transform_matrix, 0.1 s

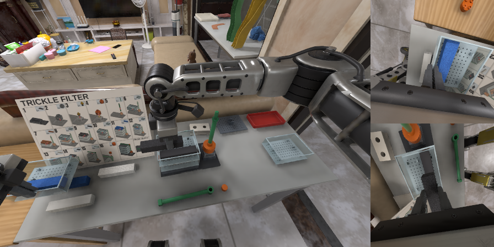R 379 43 950, 0 0 -100, -99 -15 0, 28. L 255 450 881, 0 -1 -100, 99 15 0, 3. Base. Camera 119 -2 1314, 67 -2 -74, -3 -100 0
right matrix: 0.153 -0.988 -0.001 0.379 -0.988 -0.153 0.002 0.043 -0.002 0.001 -1.000 0.950; gripper: 0.028
left matrix: -0.148 0.989 0.000 0.255 0.989 0.148 -0.005 0.450 -0.005 -0.001 -1.000 0.881; gripper: 0.003
base: 0.000 0.000 0.000

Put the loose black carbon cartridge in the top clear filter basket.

right matrix: 0.162 -0.987 -0.001 0.416 -0.987 -0.162 0.002 0.015 -0.002 0.001 -1.000 0.948; gripper: 0.000
left matrix: -0.148 0.989 0.001 0.255 0.989 0.148 -0.005 0.450 -0.005 0.001 -1.000 0.881; gripper: 0.000
